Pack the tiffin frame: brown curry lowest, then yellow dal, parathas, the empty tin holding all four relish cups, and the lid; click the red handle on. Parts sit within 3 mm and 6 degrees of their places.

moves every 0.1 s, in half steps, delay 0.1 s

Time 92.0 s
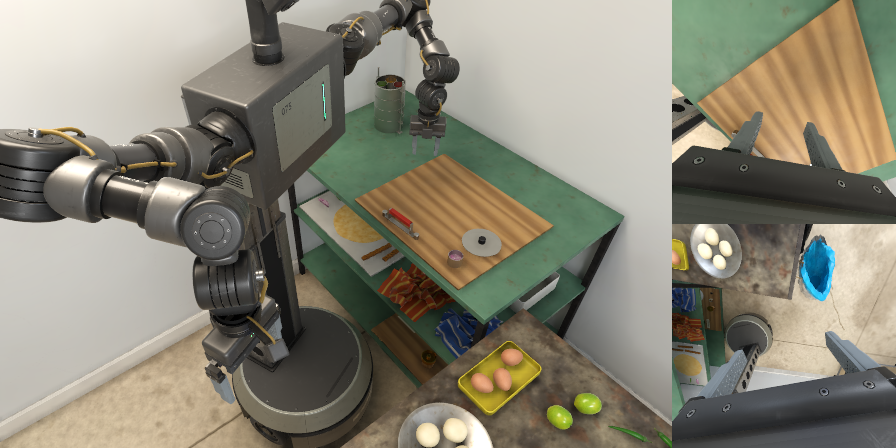C544 R460674353500600500448500415110e403589371 L563747585500600500599500484058e549643637

L524530380
L524528380e595548396
L521528380
L522528381
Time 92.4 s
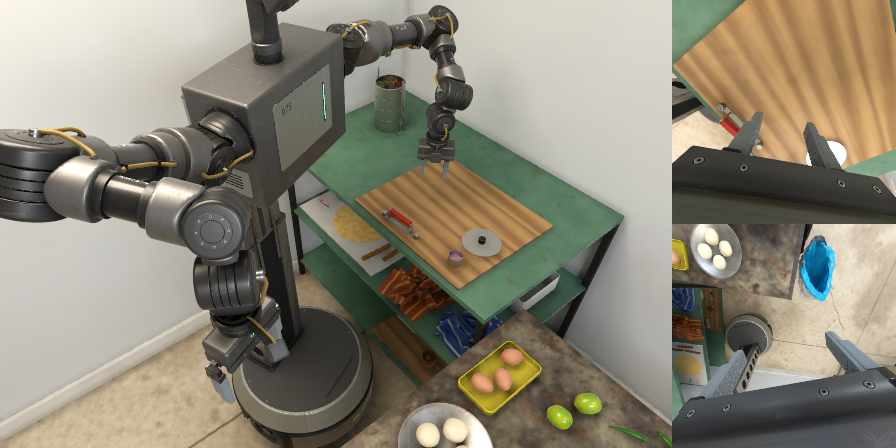C544 R460674353500600500448500415110e403589371 L567753562500600500599500484058e568654619

L521530382
L522530381
L522528381
L524528383
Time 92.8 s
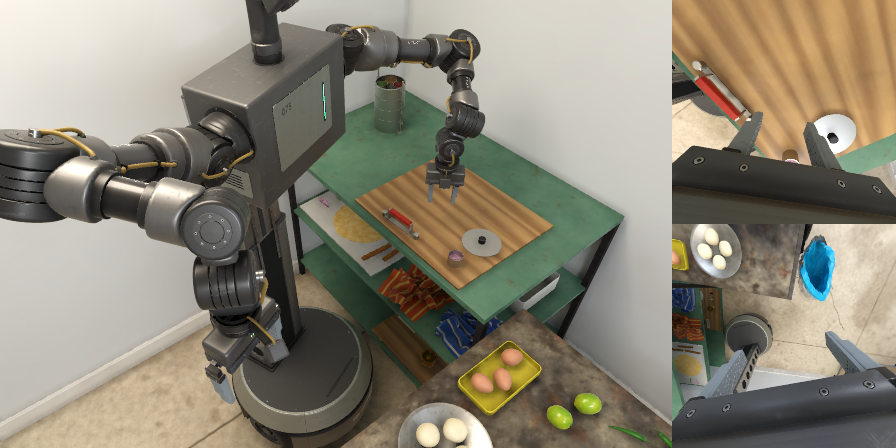C544 R460675353500600500448500415110e403589371 L571759539500600500599500484058e581663596

L524530383
L522530384e519526384
L520526388e513520389
L519522399e506516403
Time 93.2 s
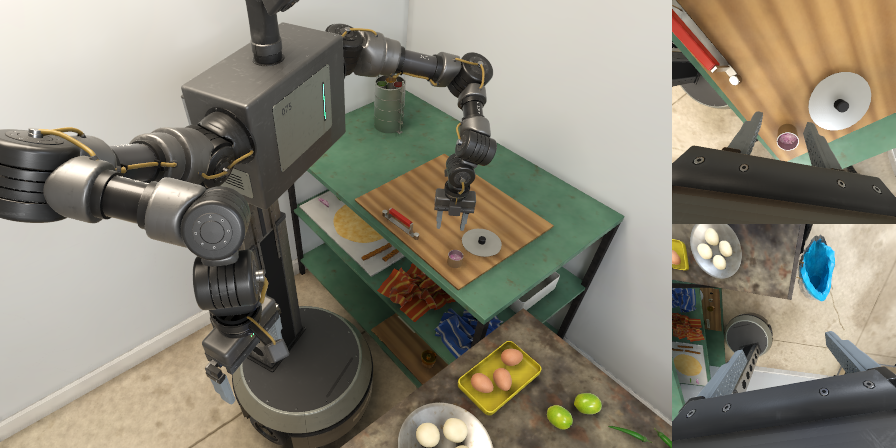C544 R460675353500600500448500415110e403589371 L575765516499600500599501484058e585669572

L515518425e500514426
L510512450
L505506478
hold
